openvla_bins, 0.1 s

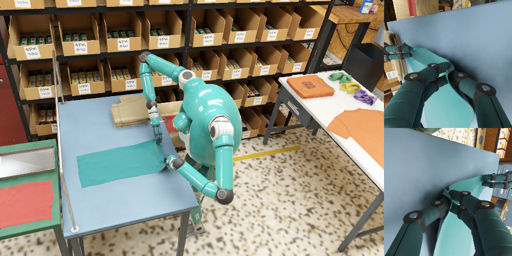R -215 79 2094, 19 98 -8, 33 -14 -93, 0, tips 0 -2 145, 12 8 148, -12 5 148. L -150 204 1964, -35 4 94, 14 99 1, 0, tips 0 6 145, 12 -5 148, -12 -4 146. Base. Camera 2279, 10 -75 -65

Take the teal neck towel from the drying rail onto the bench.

128 127 129 128 128 128 1 128 117 134 128 138 132 128 138 132 129 128 128 128 128 128 0 128 138 134 128 118 133 128 119 132 128 128 128
